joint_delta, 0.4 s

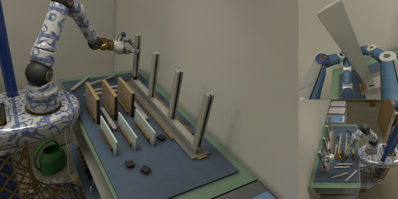R joints -43 29 -8 118 48 -51 122, 625 236 245, 98 -2 -22, -18 -59 -79, 14, tips 0 -6 145, 26 19 146, -7 1 145. Torso joints 584. Base. Camera -43 -1129 818, 43 74 -51, 89 -46 9

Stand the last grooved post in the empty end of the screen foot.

R501513503501494490512515t500528479i463473474m534483465
